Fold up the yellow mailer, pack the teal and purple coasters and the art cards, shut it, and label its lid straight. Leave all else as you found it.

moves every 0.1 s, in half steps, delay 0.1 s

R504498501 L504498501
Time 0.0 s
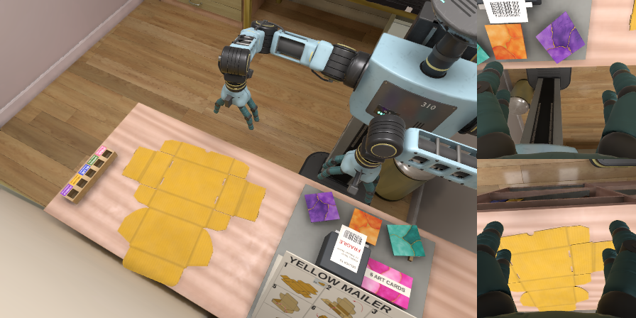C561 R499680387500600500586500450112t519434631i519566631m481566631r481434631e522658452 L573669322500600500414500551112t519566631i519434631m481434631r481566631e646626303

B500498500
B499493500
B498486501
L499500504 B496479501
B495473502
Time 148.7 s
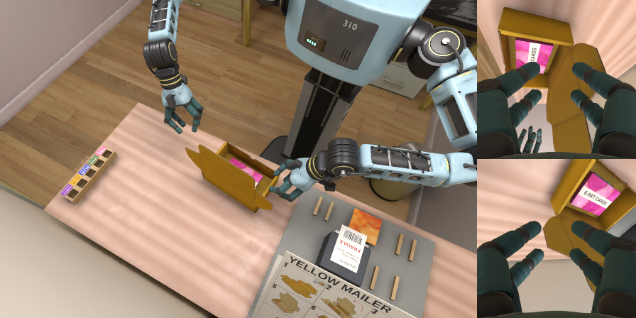C561 R461674370524587457597475502032t519476631i519524631m481524631r481476631e458616470 L532680322444582510471492405029t519523630i519477631m481476631r481524631e641630318

R478524472442456510500 L514504431521480545500i500499501
R479522470441460512500 L489504437521484540500
R481522470445466513500 L478504451515488531500
R482520475451470512500 L478504465511490521500e490512497
R486514482462478511500e499522487 L487502480
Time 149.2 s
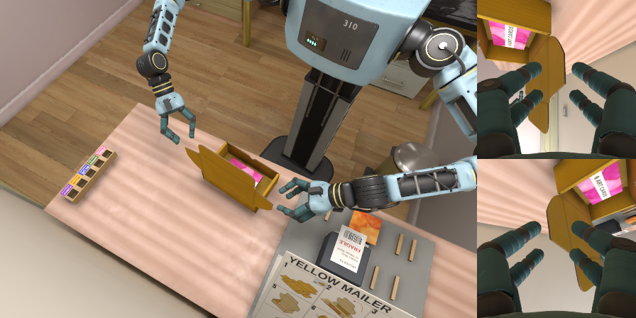C561 R457679364535568435592489538032t519476631i519524631m481524631r481476631e458622470 L532681310423562513484500401032t519524631i519476631m481476631r481524631e647632321

R493508488473486508500 L494498490502496507500
R497504495484492506500
hold
L501500502
R502498501498500499500
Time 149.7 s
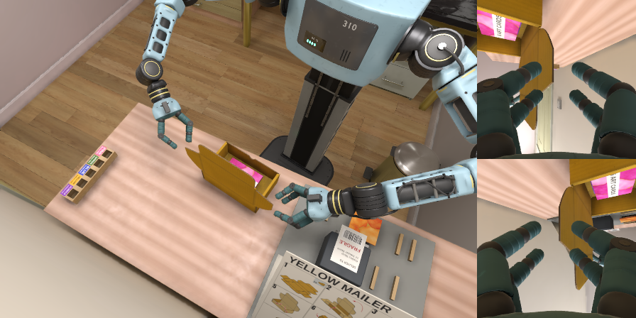C561 R456680361538559429588500547032t519476631i519524631m481524631r481476631e458624470 L530680308420559512486501401032t519524631i519476631m481476631r481524631e647632321

hold
R502498501
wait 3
L501498502
R504498501 L501498504
hold
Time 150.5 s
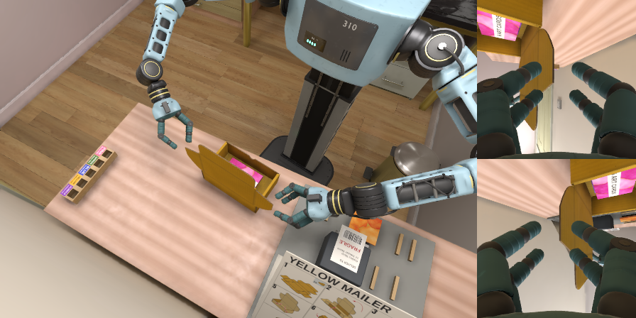C561 R456680361538559429588500547032t519476631i519524631m481524631r481476631e458624470 L530681308420559512486501401032t519524631i519476631m481476631r481524631e647632321

hold
hold
R507504498 L495504505
R514510493 L487510511
R527520484 L477522519
R535528478 L469530525
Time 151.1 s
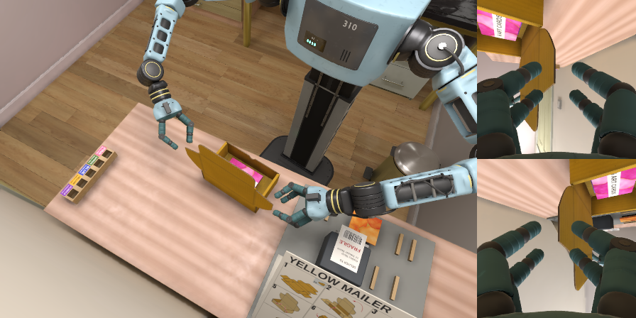C561 R457681360538559429588500547032t519476631i519524631m481524631r481476631e458625469 L529682310420559512486501401032t519524631i519476631m481476631r481524631e645633320

R539532475 L463532530
R537532477 L464532528500500500500
R532526481 L471526525
R523518490t500506500i500494500m500494500r500506500 L479518519t500493500i500507500m500505500r500494500
R521510499i500495500m500495500r500504500 L491508518t500488500i500512500m500511500r500488500
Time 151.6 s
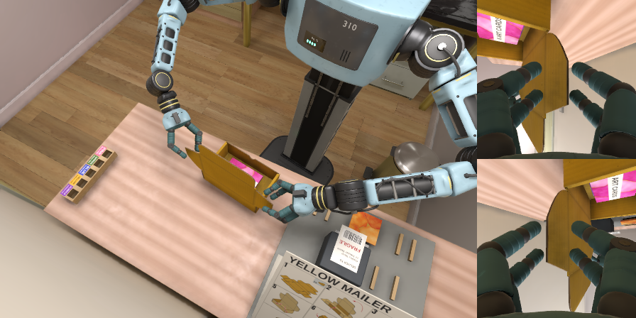C561 R463687356538559429588500547032t519476631i519524631m481524631r481476631e458628465 L522688314420559512486501401031t519524631i519476631m481476631r481524631e639637319

R520504509t500508498i500488497m500488497r500512497 L501502521t500492500i500508500m500511500
R521500516t500504500i500495500m500496500r500504500 L508500525t500500499i500506499m500505500r500495500
R520500518t500504500i500496500m500496500r500504500 L510498525m500504500r500497500
Rt500498501i500498501m500498501r500502501 Lt500493498i500507498m500505498r500495498
R510498509i500497501m500497501r500503501 L505498512t500487496i500512495m500511495r500489495
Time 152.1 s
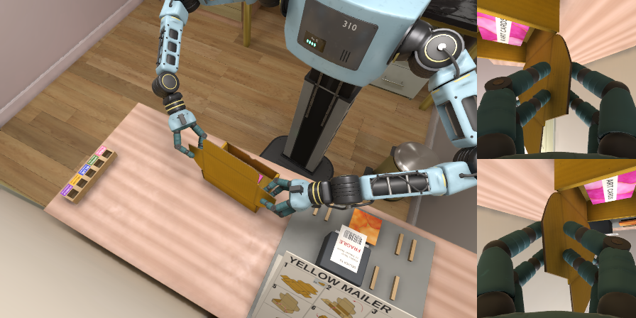C561 R467688357538559429589500546015t519483631i519515631m481515631r481485630e458627467 L522689318420559512486501401016t519519631i519487631m481486631r481513631e640637320

R505498503t500509496i500488495m500488495r500512495 Lt500485495i500515493m500514493r500486493
Rt500518493i500479489m500479489r500521489 Lt500487495i500515492m500518491r500485492
Rt500523489i500472482m500472482r500527482 Lt500486494i500516491m500523487r500485491
Rt500521489i500475482m500469478r500527481 Lt500485493i500519488m500526485r500482489
Ri500478484r500526482 Lt500483491i500522485m500528482r500478486
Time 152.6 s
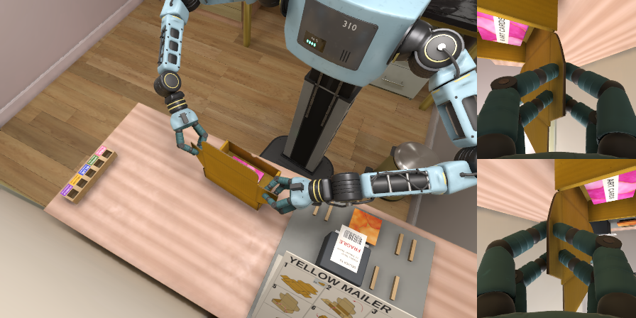C561 R468688358538559429588500547000t519489628i519502626m481508628r481494627e459627467 L522689319420559512485501401000t519510629i519496627m481490629r481505627e640637320

R501498502500502500500 Lt500480489i500525482m500531479r500475482
R505498503500510500500 L503500505500492500500t500479489i500526481m500532478r500474481
R507498504500518500500 L502500509500482500500m500531478
R513498507502532501500 L504500516500470500500
R516500508502540501500e497466512 L503500519500460500500
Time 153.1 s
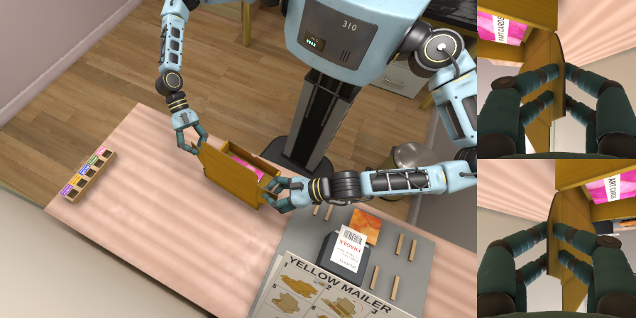C561 R468689358534559427591500542000t519490628i519502626m481508628r481494627e459626469 L522689320420560508490501400000t519509629i519497627m481491629r481505627e641638320

R516498508500542500500e496460509 L501498519500458500500
R517498506499538498500e497472503 L498498516499462502500
R518498503499532498500 L496498514499466502500
R520500501499532498500 L496500515499464502500t499480489m500530479r500473480
R522500502501538498500 L493500519499458502500
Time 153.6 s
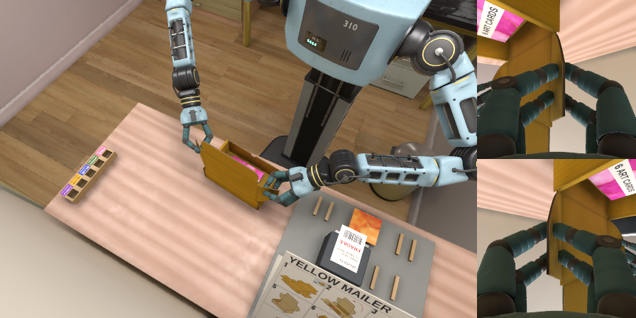C561 R470689359514560421598500518000t519490628i519502626m481507628r481494627e459622471 L523689322421560488515501401000t519509629i519497627m481491629r481505627e642646324

R523500500498548499500i500478484m500472480 L493500521499452502500
R521498497498552501500 L490498522499448502500
R522498495495554503500 L488500522497448503500
R522500493493554502500 L486500523497448503500
R524500494493554502500 L487500526495448505500
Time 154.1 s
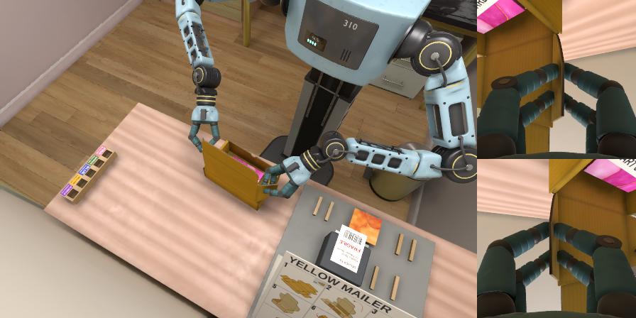C561 R474689360489560420599500486000t519490628i519503626m481506628r481493628e461632473 L522689325429559463546500411000t518509629i519497627m481492628r481505627e635659331

R524500494493554502500 L487500526495448505500i500527480m500528480r500471478
R526502494491552504500t500518491i500477483m500474481r500528481 L487502526494448509500
R528504497488552505500e519570443 L489504528491450510500
R529506499483548508500 L492508531486452513500
R530510504479544511500 L494510531481458516500t500481490m500527482
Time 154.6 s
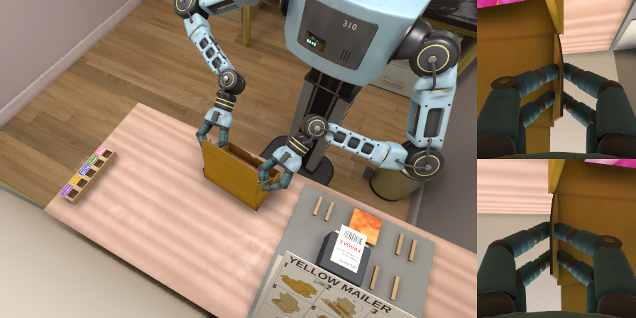C561 R477689359460554426588500452000t519490628i519503626m481506628r481493628e464645464 L520689328444555438574500433000t518509629i519496627m481493628r481506627e623671342

R529516508471536515500 L498516532476466521500e461530548
R528520513466526520500 L504520534469476525500e477522540
R526526519461516525500i500475482r500528480 L508526533464486528500e494516530
R524530521460508529500 L513530530460494529500e504510524
R521534522459500531500 L513534528458502526500
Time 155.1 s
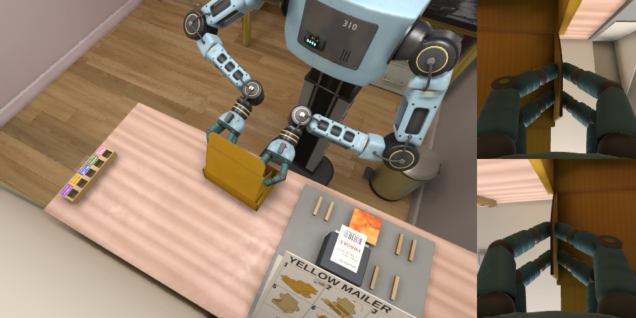C561 R481692361440533427576497435000t519491628i519503626m481505628r481493628e471656461 L521692333452533419587503450000t519509629i519496627m481493628r481506627e619675350

R517534521463494532500 L514536524457508524500
R513532520470490529500 L513534520460512519500
R511526515477490525500 L511528515467512514500
R508518510485492517500t500509496i500486492m500486492r500516491 L505520512477510509500
Rt499500500i500500499m500501500r500501500
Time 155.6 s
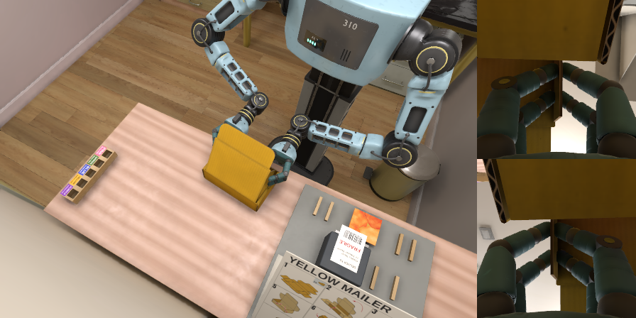C561 R484697365439504421579496439000t519491628i519503626m481505627r481492628e475661462 L524697337446504416584504446000t519509629i519496627m481493628r481506627e621676351

Rt500498500i500502500m500502500r500498500 L500506506
Rt500496500i500503500m500504500r500497500 Li500528478m500526482r500469475
Rt500493500i500509501m500509501r500494500
R499502502501502502500t500491502i500512503m500511503r500492502
Rt500491502i500511503m500510502r500491502
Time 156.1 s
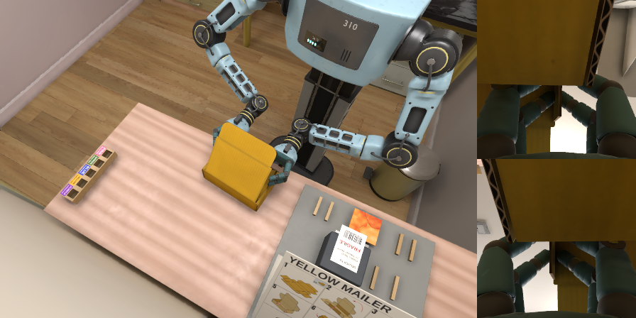C561 R484698365440500420580497440011t519483629i519510627m481511628r481485629e476661462 L524698337444500417583503444000t519509629i519496627m481493629r481506627e621676351

Rt500494502i500508503m500507502r500493502
R504500507t500499501i500505502r500497501
R512498518t500502500m500503501
R523498537499498502500r500501500
R536500559501496502500t500501500
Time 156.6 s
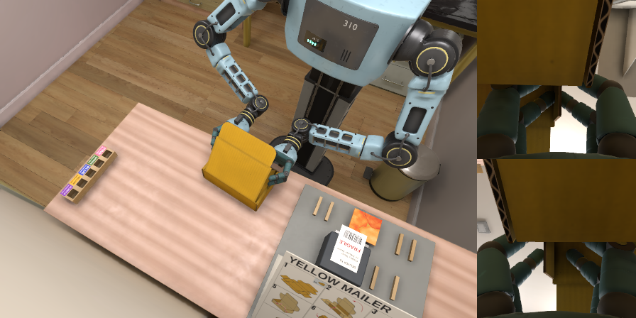C561 R485698366440500420580498440026t519478631i519520631m481520631r481478631e476661463 L524698337444500417583503444000t519508629i519496627m481493629r481506627e621676351

R543500575i500501500
R543498581501496502500e499490537 Lt499482491m500526483
R532496576
R517494560
R506494541
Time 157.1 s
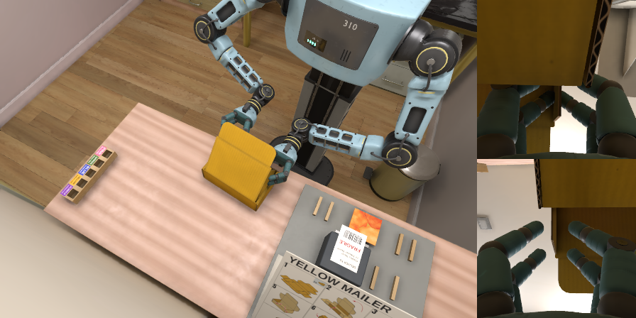C561 R493698380442501418582500442026t519479631i519521631m481521631r481479631e476659470 L524698337444500417583503444000t518508629i519496627m481493629r481506627e621676351

R500496523
hold
hold
hold
hold
hold
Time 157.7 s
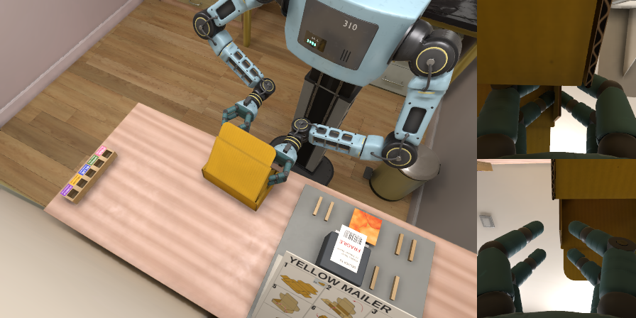C561 R493697384442500418582500442026t519479631i519521631m481521631r481479631e475658472 L524698337444500417583503444000t519508629i519496627m481493629r481506627e621676351

R501500502 Lt500483491i500529477r500469474
R499500502
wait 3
R490494508
R474486514
R451474520504500501500
R433462520512500503500
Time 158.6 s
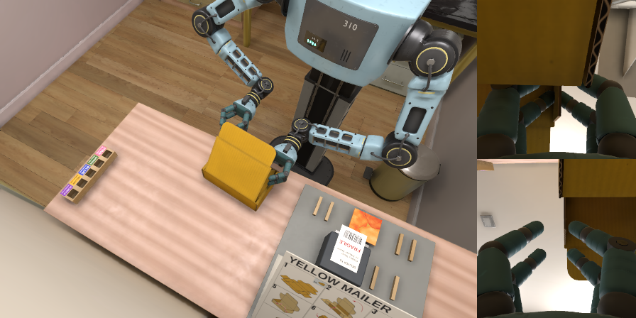C561 R489696386442501418582500442026t519479631i519521631m481521631r481479631e474655474 L524698337444500417583503444000t519508629i519496627m481493629r481506627e621676351

R424450507533498509500
R422442490552496514500
R429434471568492516500
R435430456574488517500
R443426440577482516500
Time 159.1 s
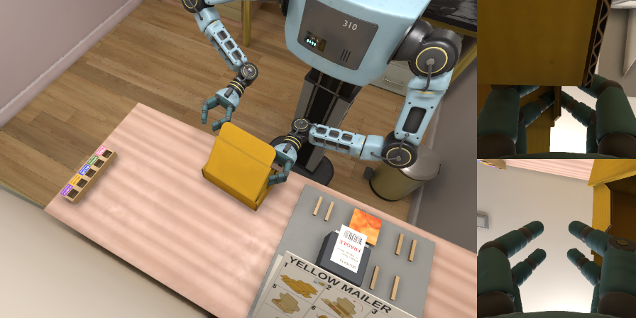C561 R474686383443524421582526449026t519479631i519521631m481521631r481479631e466636481 L524698337444500417583503444000t519508629i519496627m481493629r481506627e621676351

R451424427577478516500
R464426423575472513500 Lt500484492i500529476m500525484r500468473
R479430422576468511500
R501436426575464507500e467480411
R520440431573460504500t500494500i500506500m500507500r500493500e468478391
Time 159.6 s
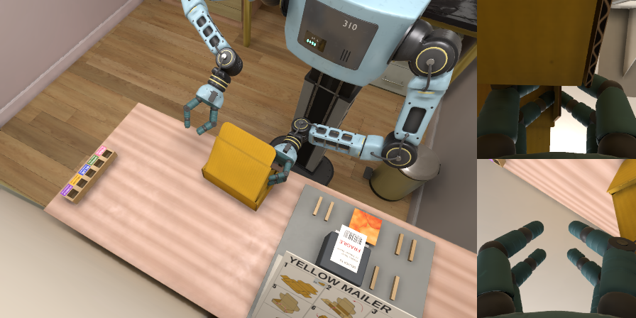C561 R466672368452557434584552484026t519479631i519521631m481521631r481479631e460629473 L524698337444500417583503444000t519508629i519496627m481493629r481506627e621676351

R544448435571456504500t500486500i500514500m500514500r500486500
R563454440570454502500
R584460445568450499500
R598466447567448497500
R607474447564446494500
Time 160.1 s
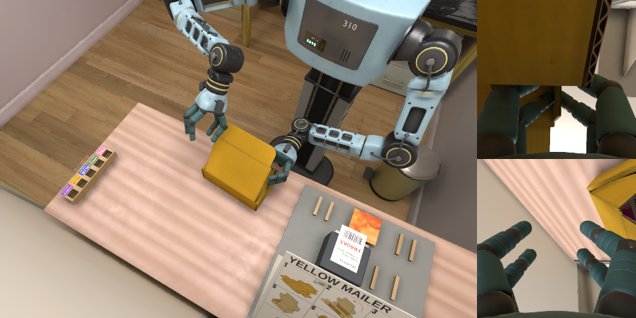C561 R478664356469584456580548535053t519465631i519534631m481534631r481466631e457625446 L524698337444500417583503444000t519508629i519496627m481493629r481506627e621676351

R609482446560444491500
R607490445557442486500
R606496443554444483500 Li500530475m501525484r500468472
R604504442541454486500
R601510444525470490500
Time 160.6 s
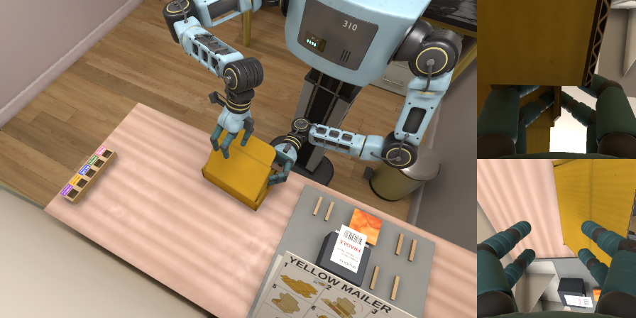C561 R499663345489598484562520576054t519465631i519535631m481535631r481465631e466622418 L524698337444500417583503444000t519508629i519496627m481493629r481506627e621676352

R584512454512484495500
R564512467
R541510486
R526512503
R520518518501500498500
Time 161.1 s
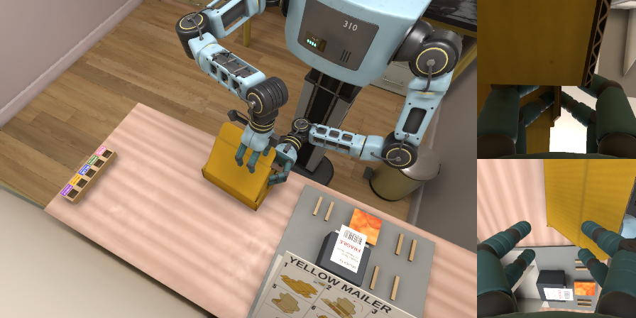C561 R511665339492599489556514581054t519465631i519535631m481535631r481465631e473622407 L524698337444500417583503444000t519508629i519496627m481493629r481505627e621676352

R520524528
R521530532503500497500
R521532532505500495500 Lt499485493i501530475m501525484
R519536530508500494500
R516542525510500494500m500501500
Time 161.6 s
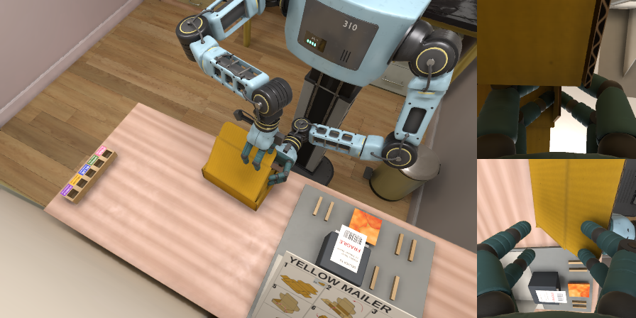C561 R515671344494599491557511582052t519465631i519533631m481533631r481465631e473626409 L524698337444500417583503444000t519508629i519496627m481493629r481505627e621676352

R510548517510500494500
R506552510508500494500i500503501m500503501 Li501531474m501525485r501469473
R499554502508500494500i500504501m500504501
R495554497510500494500
R494550492520500487500
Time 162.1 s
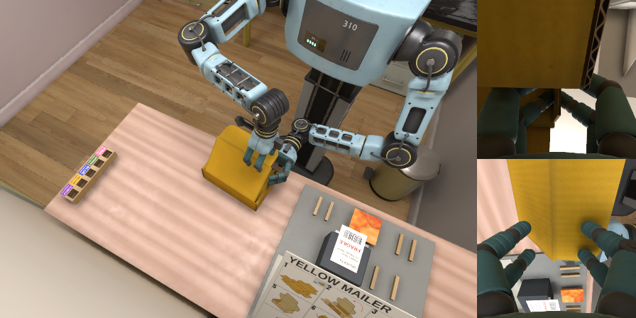C561 R517680345499600498557502582054t519465631i519535631m481535631r481465631e474630409 L524698337444500417583503444000t519508629i519496627m481493629r481505627e621676352

R494544492527500482500m500503500
R495530495523500483500
hold
R499510502505500495500
hold
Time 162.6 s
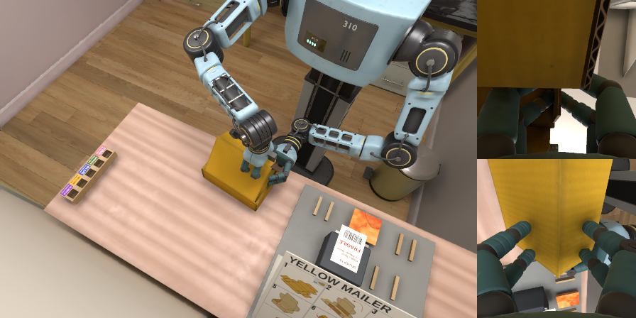C561 R516685344508599512556486581055t519465631i519536631m481536631r481465631e477633407 L524698337444500417583503444000t519508629i519496627m481493629r481505627e621676352

Rm500501501
hold
Lt500489495i501525481m501519489r501475481
Lt500496499i500509495m500507497r500490495
Lt500501500i500499500m500499500r500501500
Ri500500501 Lt500503500i500497500m500497500r500503500
Rm500501500 Lt500505500i500496500m500495500r500504500
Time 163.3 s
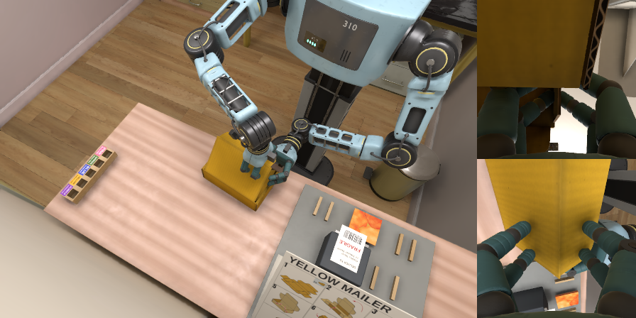C561 R516685344509599512556485581055t519465631i519536631m481535631r481465631e477633407 L524698337444500417583503444000t519510629i519493628m481491629r481507627e621676352

Lt500509501i500490502m500490501r500510502
Ri500499500 Li500488502m500489501r500511503
Rm500499500 Li500491502m500489501r500508503
L501500502t500502501i500495502m500492501
Ri500497499m500498500 L508502510r500502501
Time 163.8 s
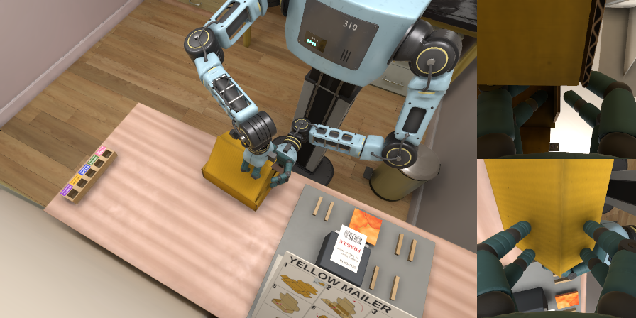C561 R516685345509599512556485581056t519465631i519537632m481537631r481465631e477633407 L524698337444500417583502444021t519519630i519482630m481479630r481518630e621676351

L515504520m500497501
Rm500497500 L529508539t500501500m500500501r500501501
Ri500496500 L544510555m500503500
L555508566m500504500
Ri500495500m500496500 L564504566m500504500
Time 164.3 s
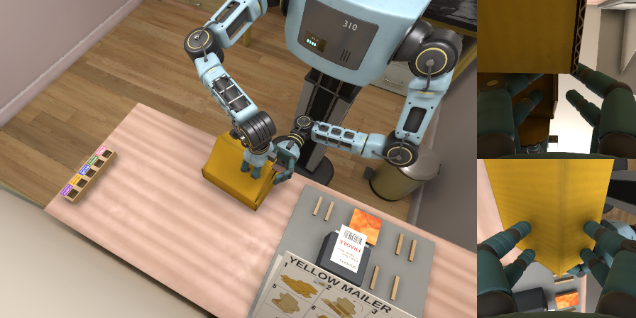C561 R516685345509599512556485581056t519465631i519537631m481537631r481465631e477633407 L529700343444500417583502444024t519520631i519480631m481477631r481520631e624677354

L577492537e550490498
L587482500501500496500e567474472
Ri500495500m500496500 L582478463503506480500
L564478442508512461500
L541480430510520445500
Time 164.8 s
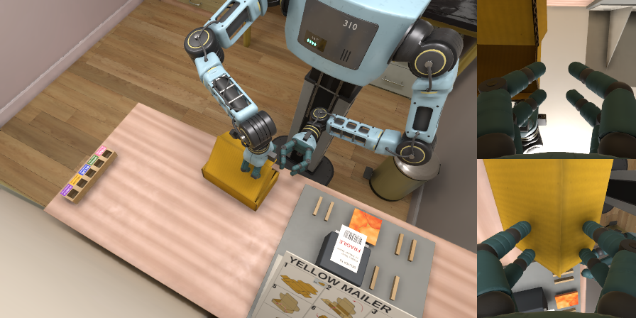C561 R516685345509599512556485581055t519465631i519536631m481536631r481465631e477633407 L544698346443505418582498442024t519520631i519480631m481480631r481520631e638671349

Ri500495500 L520484424511526435500
L496488418511532433500
Rm500496499 L477490413511536433500
L458494408511540435500
Ri500495500m500496499 L446496405512544437500t500506500i500494500m500494500r500506500e482424425
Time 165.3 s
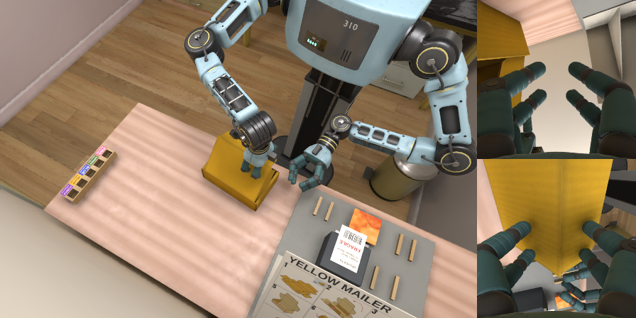C561 R516685345509599512556485581055t519465631i519536631m481535631r481465631e477633407 L545696330438538431562470427024t519520631i519480631m481480631r481520631e646656334

Ri500495500m500496500 L439498402512548437500t500517500i500482500m500482500r500518500
L435498401514550439500t500516500
Ri500495500 L432498404515554444500
L428498409515556448500i500494500
L425500421516560453500
